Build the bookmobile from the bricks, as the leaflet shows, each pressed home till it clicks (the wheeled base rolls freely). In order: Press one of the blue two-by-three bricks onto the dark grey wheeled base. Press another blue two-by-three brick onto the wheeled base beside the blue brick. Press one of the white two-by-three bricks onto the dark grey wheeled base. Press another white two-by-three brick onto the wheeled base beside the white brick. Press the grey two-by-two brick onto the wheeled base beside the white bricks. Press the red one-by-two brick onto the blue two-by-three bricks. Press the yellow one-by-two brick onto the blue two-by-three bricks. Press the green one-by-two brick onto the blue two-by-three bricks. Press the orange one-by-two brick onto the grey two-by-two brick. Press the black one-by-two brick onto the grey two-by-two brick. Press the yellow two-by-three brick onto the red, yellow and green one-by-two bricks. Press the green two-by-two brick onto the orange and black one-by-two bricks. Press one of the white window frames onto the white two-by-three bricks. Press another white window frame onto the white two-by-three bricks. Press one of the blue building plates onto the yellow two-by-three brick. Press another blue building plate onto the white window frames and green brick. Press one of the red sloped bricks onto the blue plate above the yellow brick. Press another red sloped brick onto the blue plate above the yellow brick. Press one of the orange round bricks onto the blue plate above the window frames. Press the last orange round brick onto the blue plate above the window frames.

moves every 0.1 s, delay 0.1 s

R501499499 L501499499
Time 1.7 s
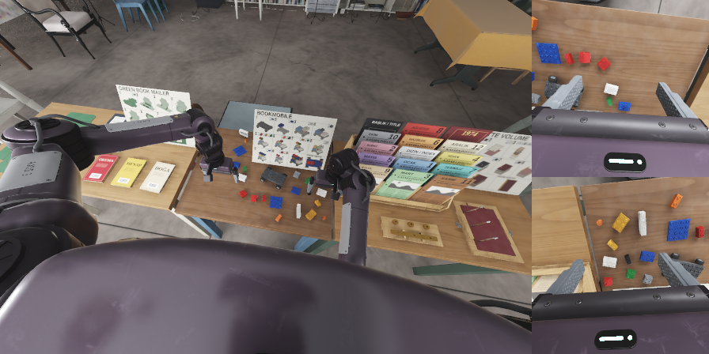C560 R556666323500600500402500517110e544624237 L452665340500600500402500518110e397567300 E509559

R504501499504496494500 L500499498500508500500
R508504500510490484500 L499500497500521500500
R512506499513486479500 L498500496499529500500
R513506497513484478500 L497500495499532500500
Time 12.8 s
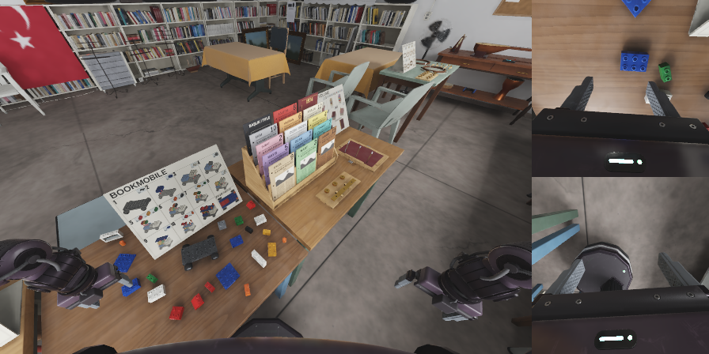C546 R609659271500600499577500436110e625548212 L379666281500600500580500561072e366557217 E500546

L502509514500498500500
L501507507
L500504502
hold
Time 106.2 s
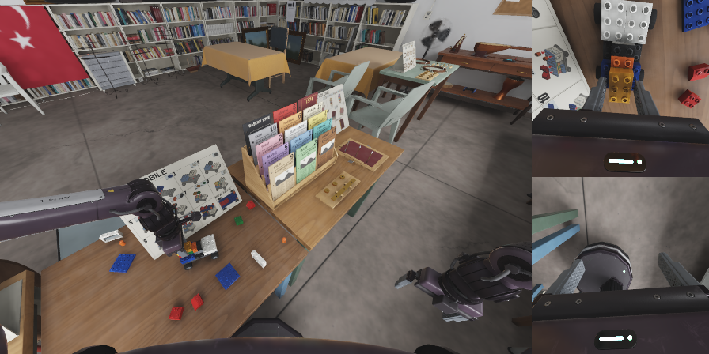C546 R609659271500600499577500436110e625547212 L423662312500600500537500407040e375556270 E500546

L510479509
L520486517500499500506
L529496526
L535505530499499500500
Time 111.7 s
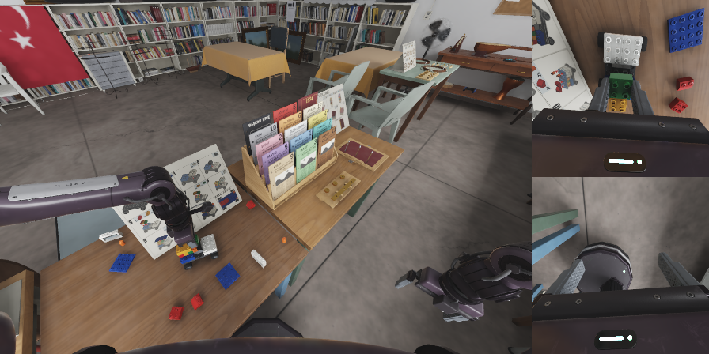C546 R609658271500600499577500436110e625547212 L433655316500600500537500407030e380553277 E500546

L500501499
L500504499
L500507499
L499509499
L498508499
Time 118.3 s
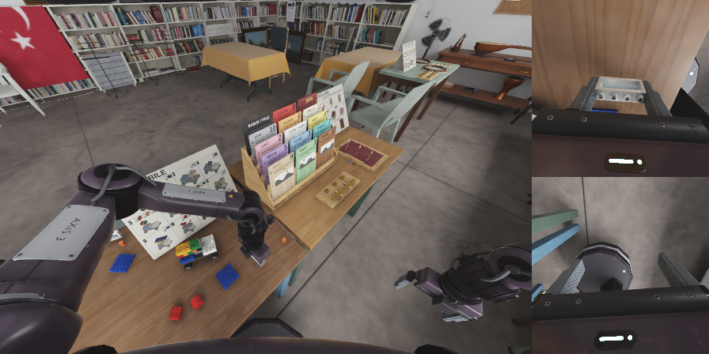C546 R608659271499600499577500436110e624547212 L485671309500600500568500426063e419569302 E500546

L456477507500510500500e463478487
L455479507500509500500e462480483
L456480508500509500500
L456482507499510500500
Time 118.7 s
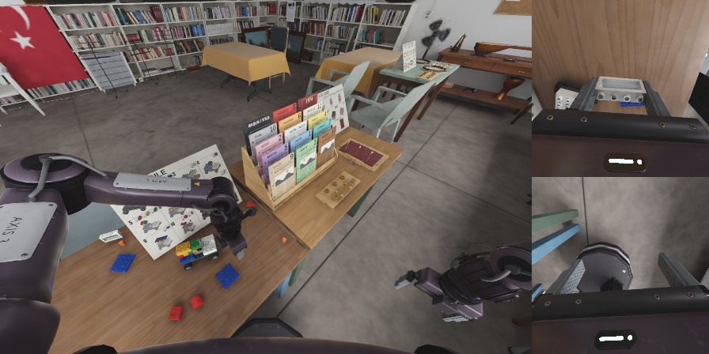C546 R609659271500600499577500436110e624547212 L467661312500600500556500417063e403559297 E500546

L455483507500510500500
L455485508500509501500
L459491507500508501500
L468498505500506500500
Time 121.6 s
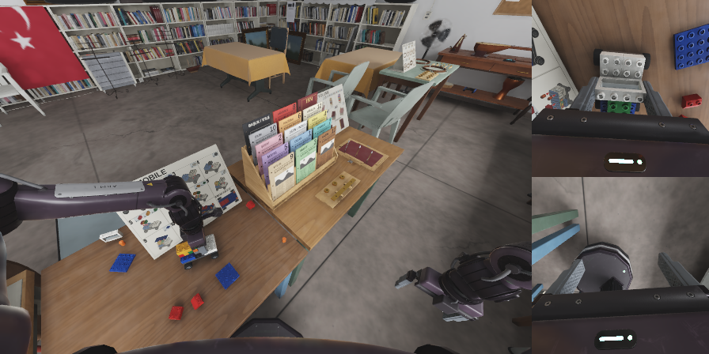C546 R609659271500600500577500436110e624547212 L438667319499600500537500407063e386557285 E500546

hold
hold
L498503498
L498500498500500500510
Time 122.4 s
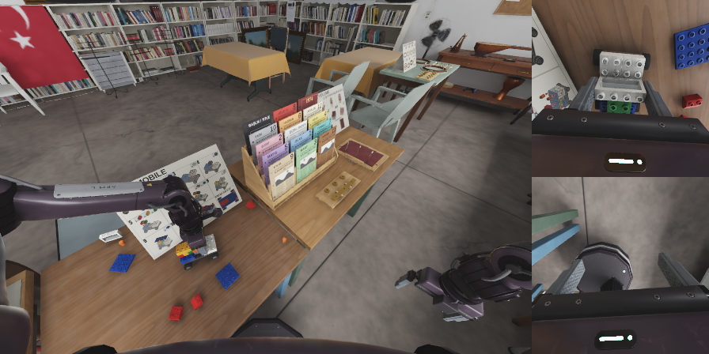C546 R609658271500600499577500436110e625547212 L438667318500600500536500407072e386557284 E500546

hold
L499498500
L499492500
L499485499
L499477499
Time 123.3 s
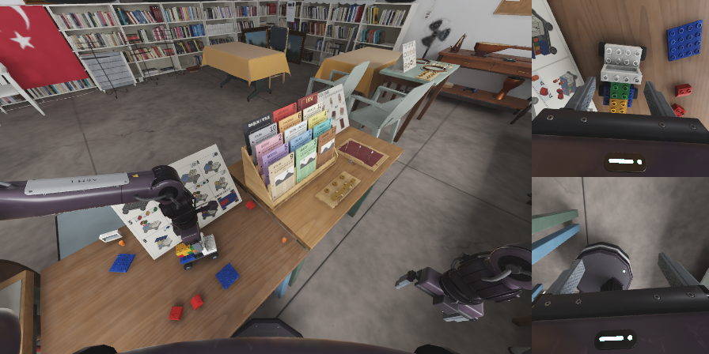C546 R609659271500600499577500436110e624547212 L435655317499600500538500408072e381552279 E500546

L448499481500491500500
L446502480500487499500e478503454
L447503480500483499500
L448504481500479500500
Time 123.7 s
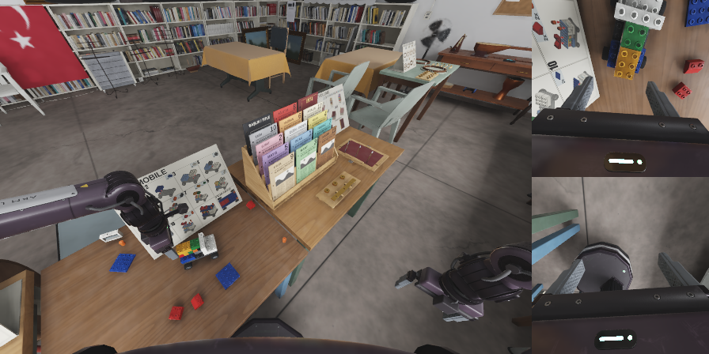C546 R609658271500600500577500436110e625547212 L414654310500600500552500415078e370553259 E500546

L447505481500475500500
L448505483501471499500
L450505485501468499500
L459504491501471500500
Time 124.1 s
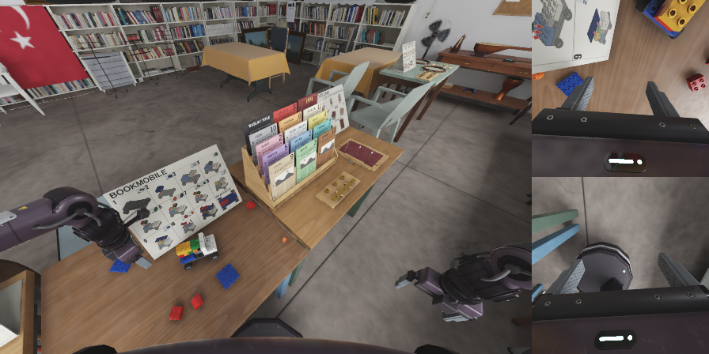C546 R609659271500600499577500436110e625547212 L391656302502600501580499441078e365557239 E500546

L469504496501475500500
L475504498501477500500
L475504499501477500500
L475503501501476500500
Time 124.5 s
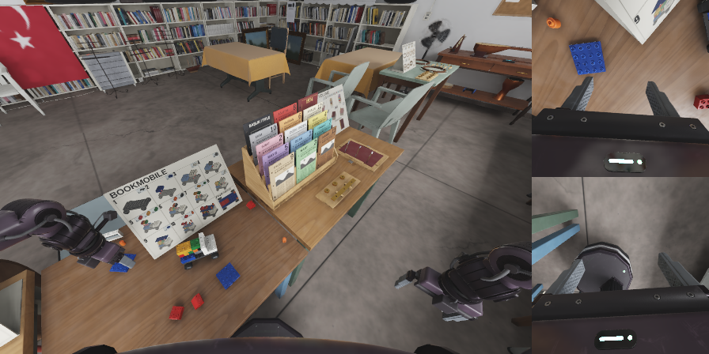C546 R609659271500600499577500436110e625547213 L375658300502600503598499478078e365558232 E500546

L476503504501475500500
L476503506501475500500
L476503507502475500500
L478503509502476500500
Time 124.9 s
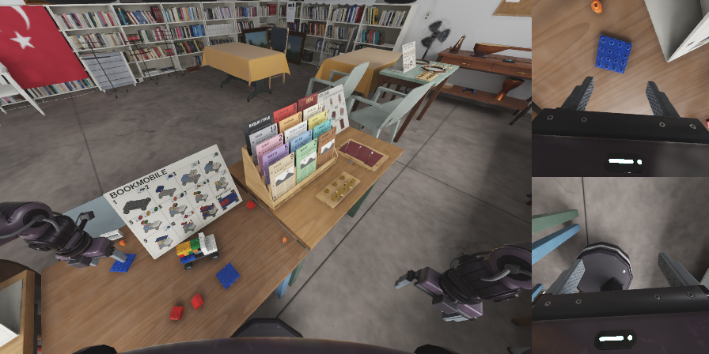C546 R609659271500600499577500436110e625547213 L364660302501600504599499516078e365558233 E500546

L479502511501478500500
L480502513501479500500
L479503515501479500500
L473504522501478500500
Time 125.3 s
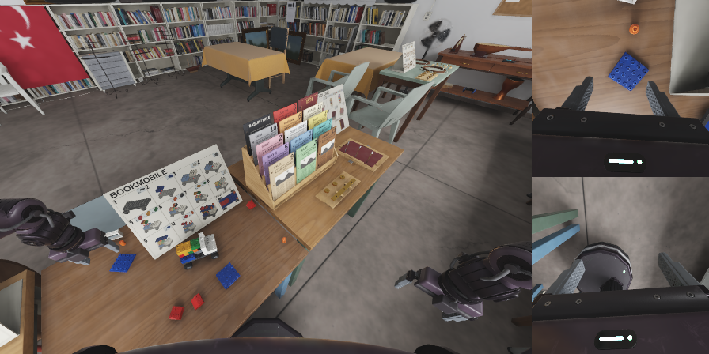C546 R609659271500600499577500436110e625547213 L355662307499600506587497550078e365558238 E500546

L468505530500478500500
L467505535500486499500e513502555
L470505536499496499500
L484505531498512500500
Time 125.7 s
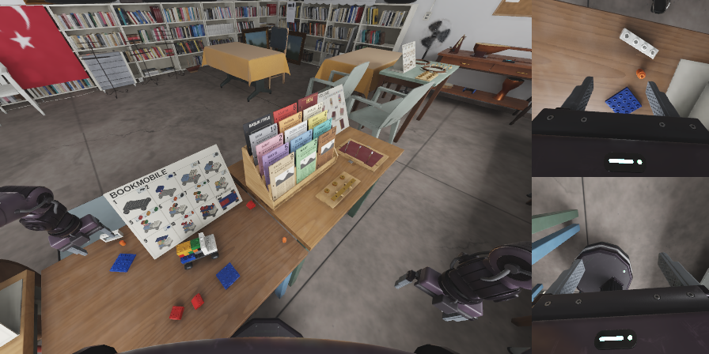C546 R609659271500600499577500436110e625547213 L341664320499600506569496573078e369558256 E500546

L501507523497526500500e524518542
L503508515497529501500e524521533
L500509509497526501500
L499505505498516501500
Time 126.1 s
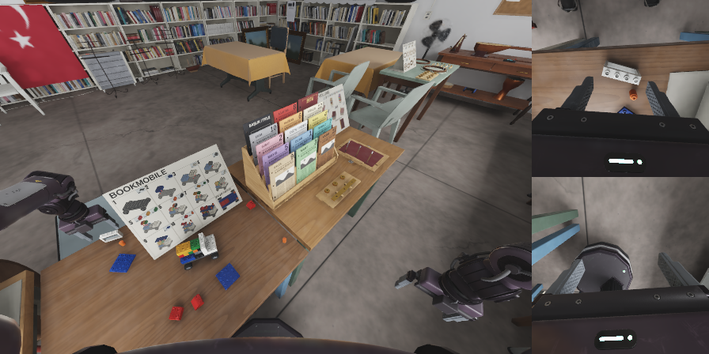C546 R609659271500600499577500436110e625547212 L338668331501600502587499550078e380565275 E500546

hold
hold
hold
L500499498
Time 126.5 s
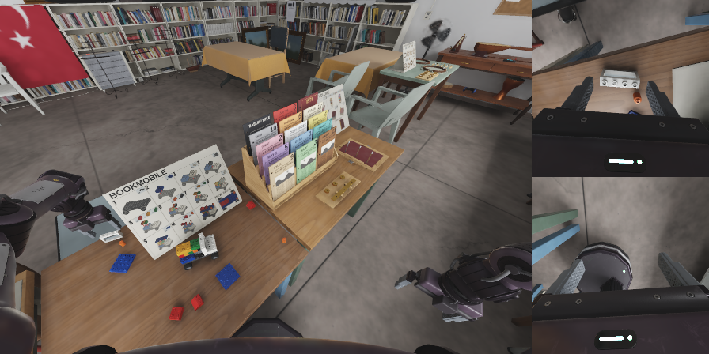C546 R609659271500600499577500436110e625547212 L337669332500600500593500537078e384569279 E500546

hold
hold
L502499498
hold
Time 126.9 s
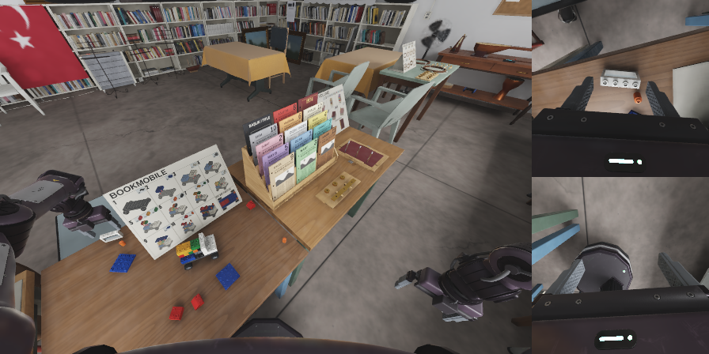C546 R609659271500600499577500436110e625547212 L337670332500600500593500537078e384569279 E500546

hold
hold
L501500498
L501504497500501500500
L501517497
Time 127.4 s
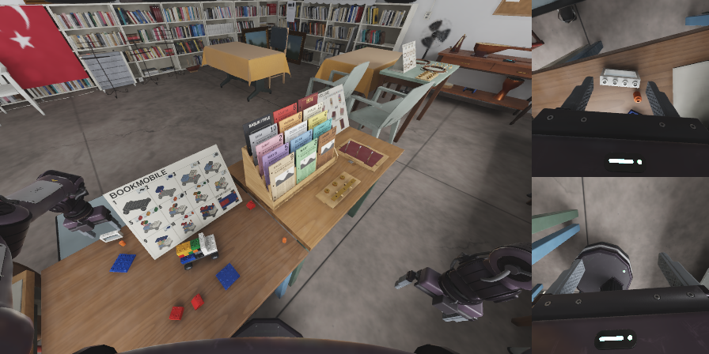C546 R609659271500600499577500436110e625547212 L338670332500600500593500537078e384568279 E500546

L501528498
L501523499
L501511500501500500460
L500503499501500500460
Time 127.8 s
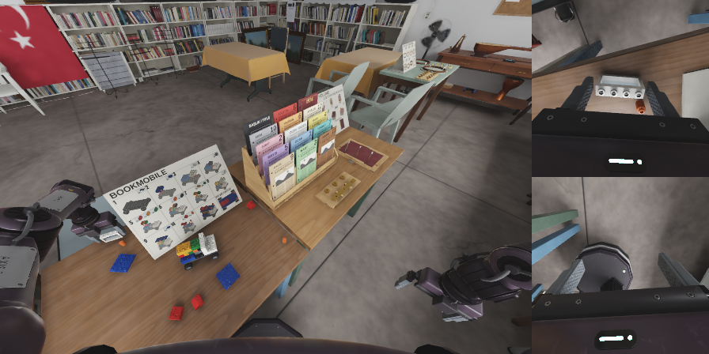C546 R609659271500600499577500436110e625547212 L338679332500600499593500536078e389577281 E500546

L500500498500500500460
hold
L501499499500500500460
L501499499500500500490
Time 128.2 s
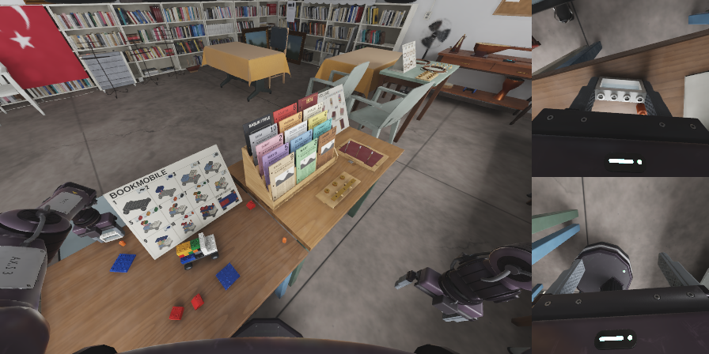C546 R609659271500600500577500436110e625547212 L338680332500600500593500536063e390579282 E500546

L501497498500500500490
L501487498501500500490
L499475498501501500500
L493466497500506500500
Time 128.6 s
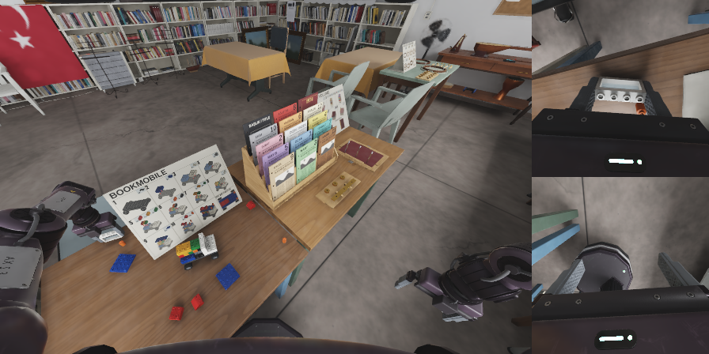C546 R609659271500600499577500436110e625547212 L338678332500600500593500536063e387576281 E500546

L489466494499511500500
L495475479499514500500
L506485464500516500500e464474451
L519491457500516499500e466484440
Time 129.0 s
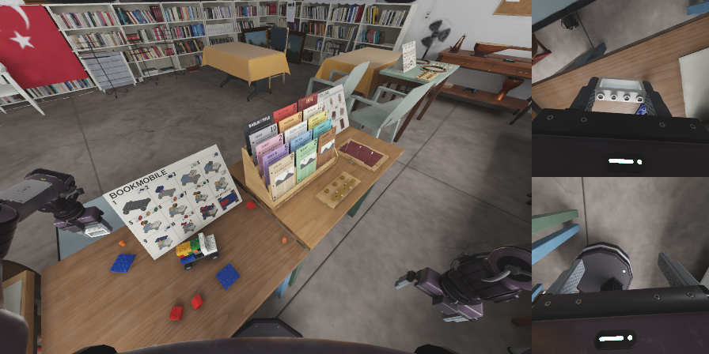C546 R609659271500600499577500436110e625547212 L334665328500600500598500522063e379564274 E500546

L530492458500516499500e475492440
L538492461500517499500
L542492464500517499500
L548493469500517499500
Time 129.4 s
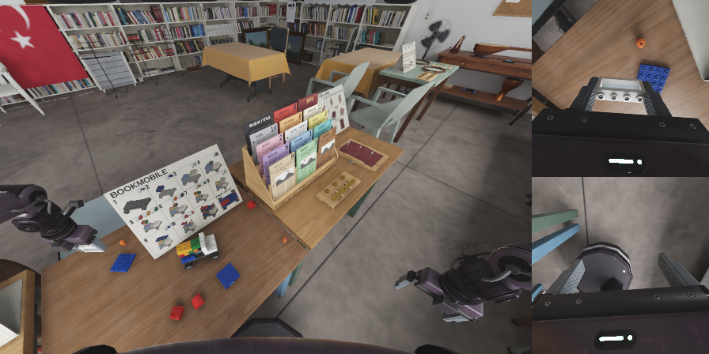C546 R609658271500600500577500436110e625547213 L346661310500600500600500497063e367558248 E500546

L552493475499518499500
L555493484499518500500
L556493493500517500500
L556493502500517499500
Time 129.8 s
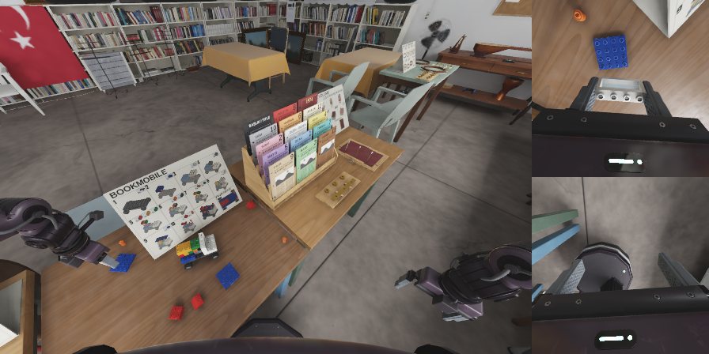C546 R609659271500600499577500436110e625547213 L368658300499600500595501470063e365558233 E500546

L556493508499517499500
L555494512499517499500
L554494517500517499500
L553494518500517500500e507497543
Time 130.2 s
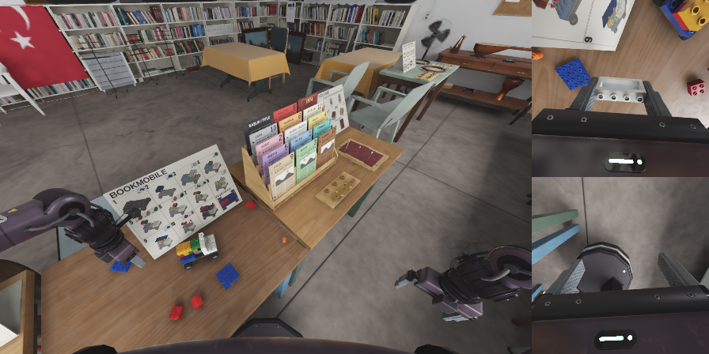C546 R609659271500600499577500436110e625547213 L392655303500600500584500446063e365558241 E500546

L553493518500518500500e511494547
L553493518500517500500e515495548
L553494518500517500500e520497548
L553495518500517499500e523497547
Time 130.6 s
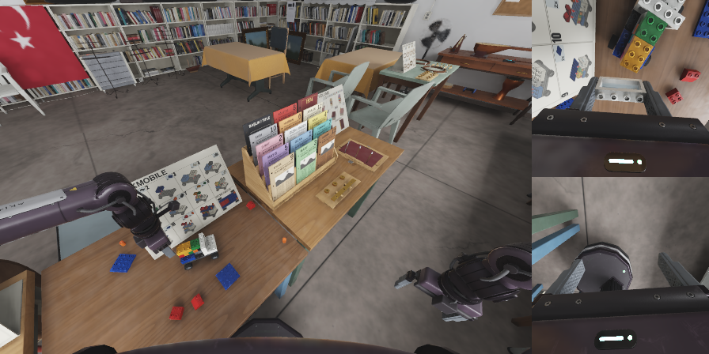C546 R609659271500600499577500436110e625547212 L416653311500600500567500425063e371556260 E500546

L552497518500517499500
L546501515500515500500
L538504513501513500500
L524506508501509499500
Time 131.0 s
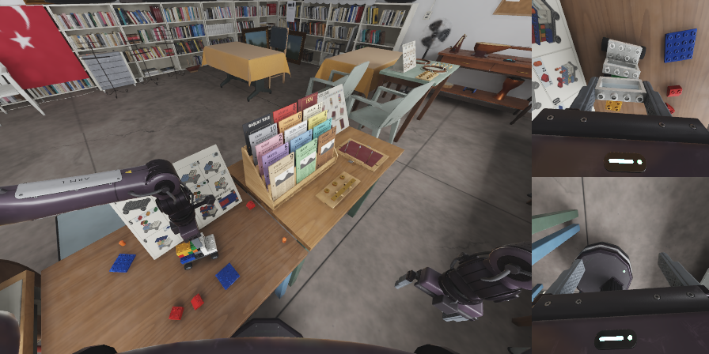C546 R609659271500600499577500436110e625547212 L438652318500600499546500411063e383556280 E500546

L512507503500505499500
L504506501500503500500
L500505499500501500500
hold
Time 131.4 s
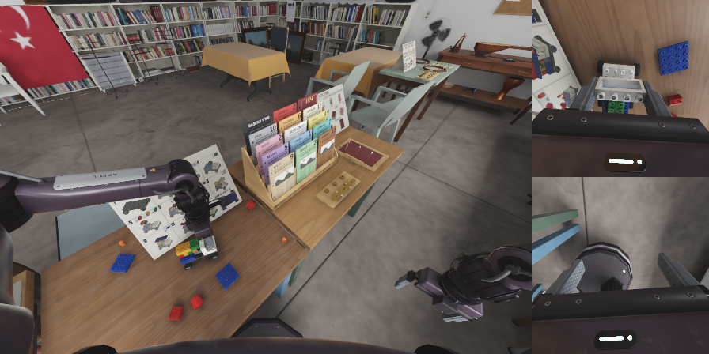C546 R609659271500600499577500436110e625547212 L446655321500600500537500407063e388557286 E500546

hold
hold
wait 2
L498500500
hold
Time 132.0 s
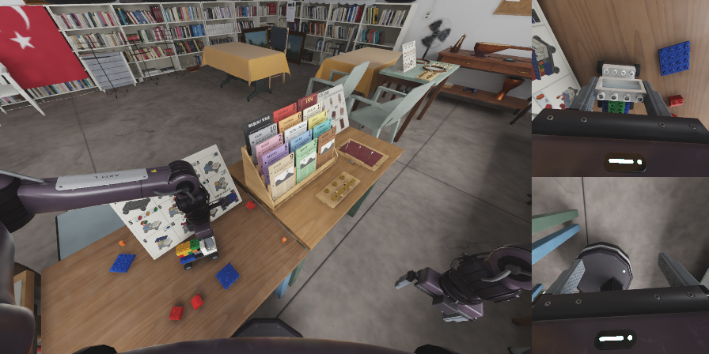C546 R609659271500600499577500436110e625547212 L446655321500600500537500407063e388558286 E500546

hold
L499499499
hold
L499500499
L498506499
L498514499
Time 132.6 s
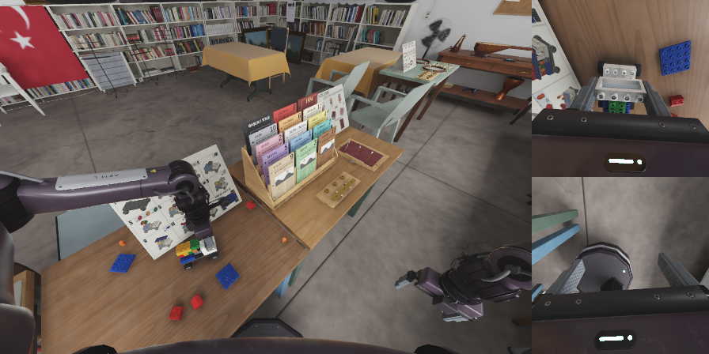C546 R609659271500600499577500436110e625547212 L445656321500600500537500407063e388558286 E500546

L499518499
L499518499501500500500
L499514499
L499509499
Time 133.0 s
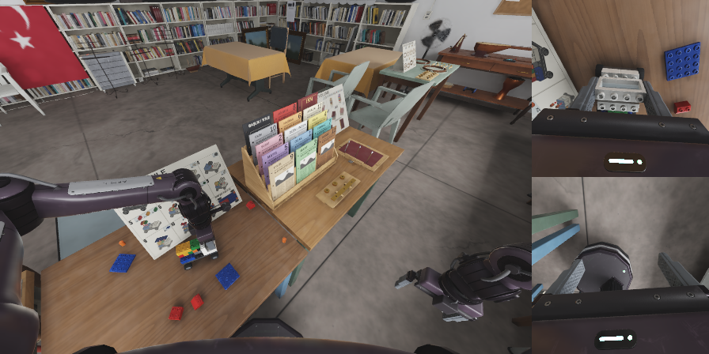C546 R609659271500600499577500436110e625547212 L445663321500600500537500407063e389561286 E500546

L499505500
L499503499
hold
L499501499
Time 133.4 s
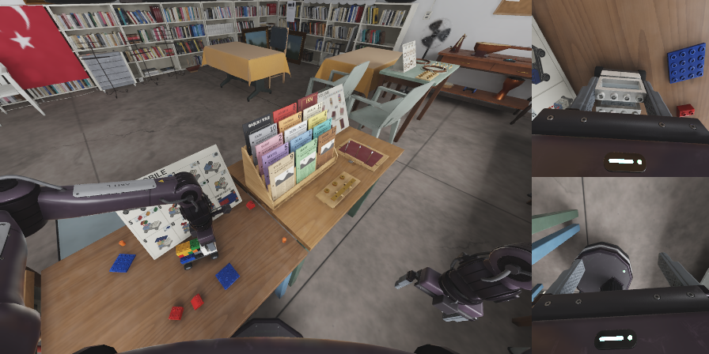C546 R609659271500600499577500436110e625547212 L445666321500600500537500407063e390562287 E500546

L499501499
L500501499
hold
L499501499
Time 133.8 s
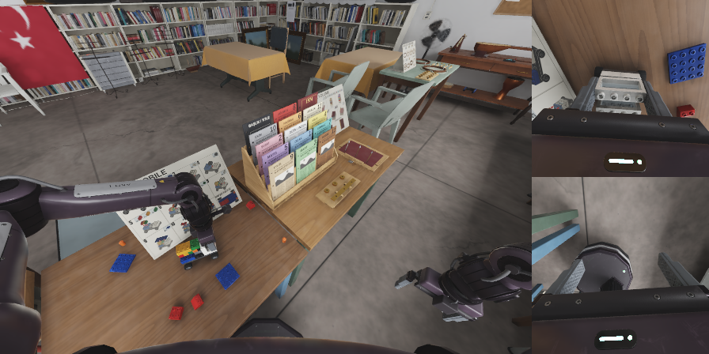C546 R609659271500600499577500436110e625547212 L445666321500600500537500407063e390562287 E500546

hold
hold
hold
L499502498
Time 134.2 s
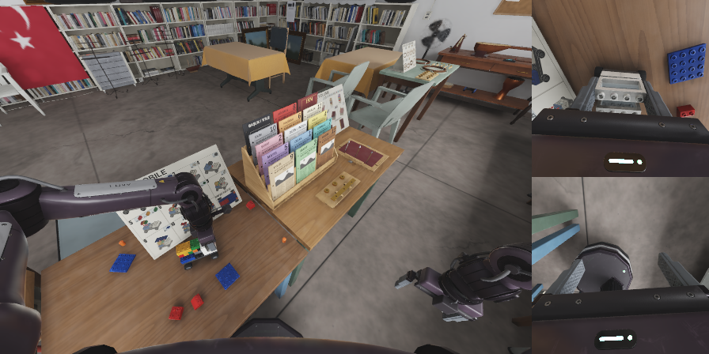C546 R609659271500600499577500436110e625547212 L445666321500600500537500407063e390563287 E500546

hold
L499503498
hold
L498504498
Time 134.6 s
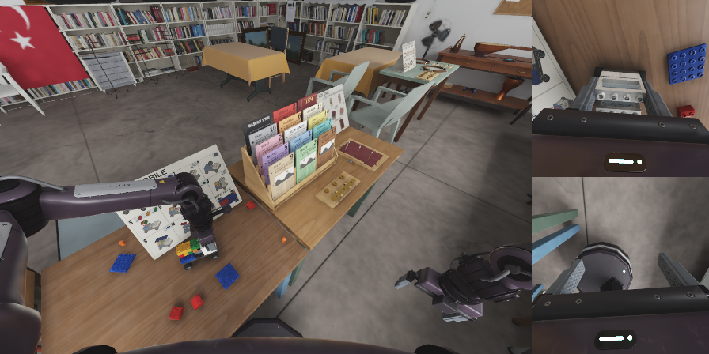C546 R609659271500600499577500436110e624547212 L445666321500600501537501407063e390563287 E500546

hold
L498505498
hold
L499506499
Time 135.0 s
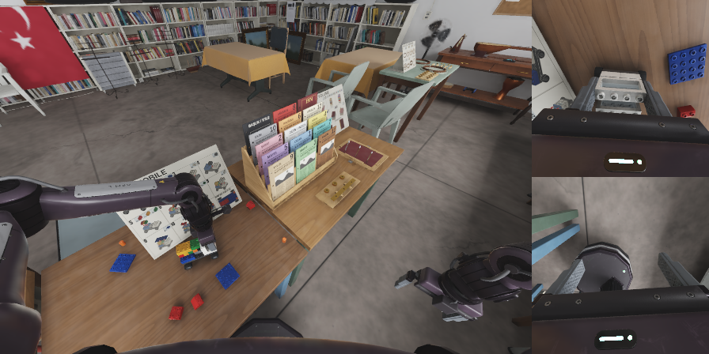C546 R609659271500600499577500436110e624547212 L445667322500600501537501407063e390563287 E500546

hold
L498505498
L498505498
hold
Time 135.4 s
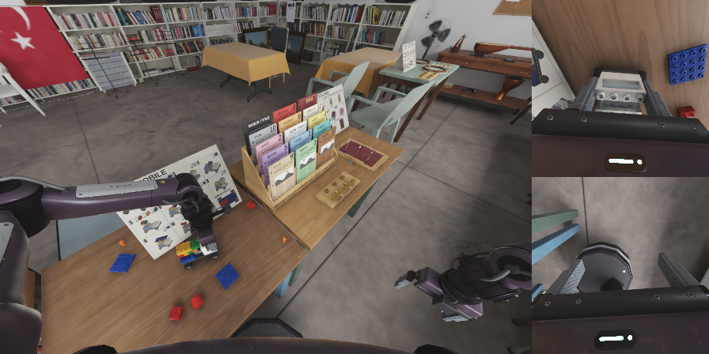C546 R609659271500600500577500436110e624547213 L445667322500600500537500407063e390563287 E500546

hold
L499503498
L499500498500500500510
L499500498500500500509
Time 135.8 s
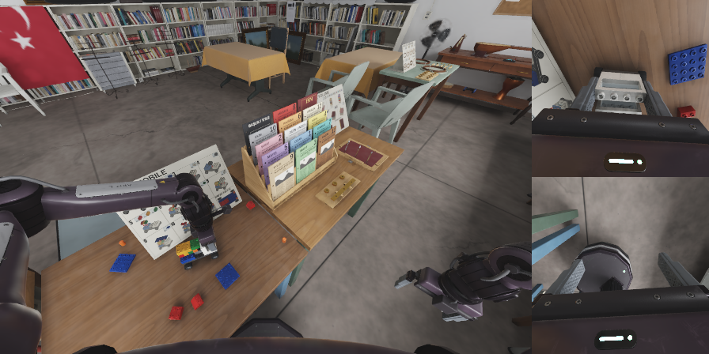C546 R609659271500600499577500436110e625547212 L445667321500600500537500407063e390563287 E500546

hold
hold
hold
L499499500
